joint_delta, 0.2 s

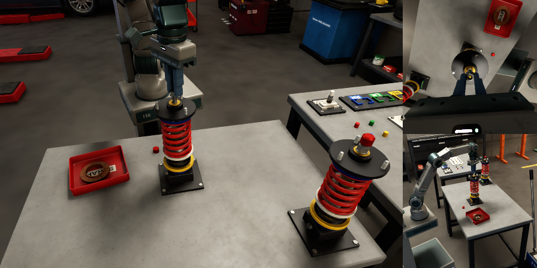R joints 27 27 31 67 -14 90 -105, 598 -72 317, -1 -1 -100, -96 -28 1, 18. Torso joints 371. Base. Camera 1134 -256 618, -71 34 -62, 43 90 0

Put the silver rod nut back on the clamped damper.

R501499500509500491500482 B500500500
